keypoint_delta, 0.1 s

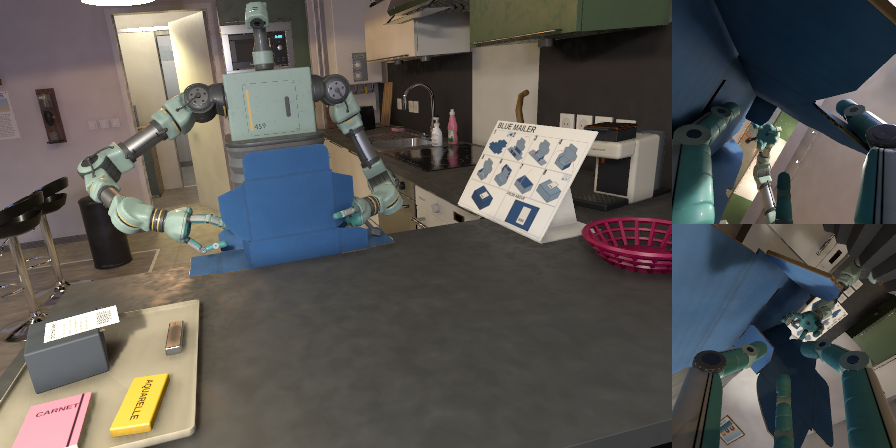R -329 370 1189, 94 31 12, 27 -92 27, 44, tips 0 -31 147, 26 15 146, -26 15 147. L -64 374 1206, -78 5 -62, 54 -45 -71, 121, tips 0 72 147, 55 -32 149, -60 -35 147. Base. Camera 451, -3 30 95, 100 9 0

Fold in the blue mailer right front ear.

R478493514495502518500508482t500500500i500500500m500500500 L500514501512492484490512514t500498500i541480478m500500500 B500500500
